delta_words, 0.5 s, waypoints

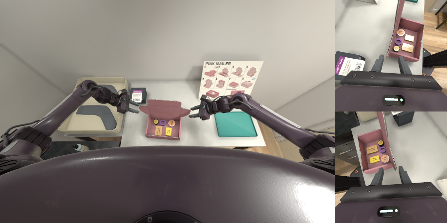R 151 669 331, -61 77 18, 30 1 96, 43. L -194 669 362, 64 77 6, 12 -1 -99, 42. Base. Head 0 63. Camera 855, 0 89 45, 100 0 0

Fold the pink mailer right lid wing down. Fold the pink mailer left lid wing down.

R left 17 down 22 away 7 tipaway 0 L right 17 down 21 away 3 tipaway 0 B500500500 E501500
